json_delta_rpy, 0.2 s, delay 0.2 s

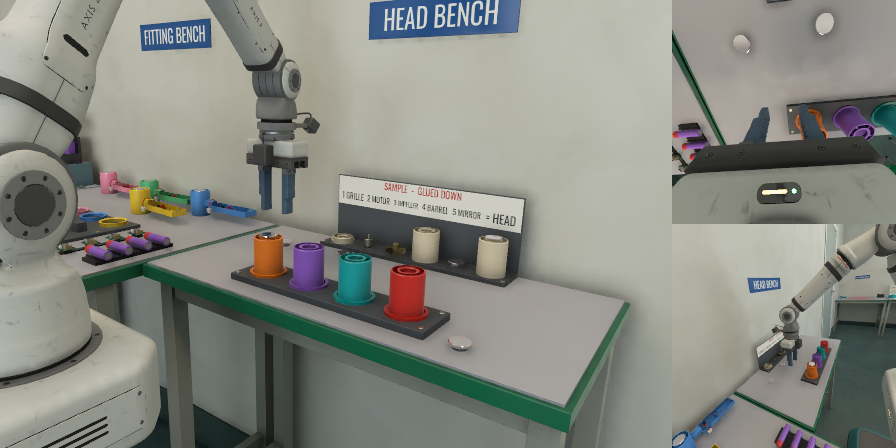R 553 97 111, -1 0 -100, 0 -100 0, 42. Camera -137 -569 315, 77 59 -24, 61 -79 2

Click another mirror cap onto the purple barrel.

{"arm": {"position": {"x": 31.7, "y": 22.8, "z": -17.8}}}
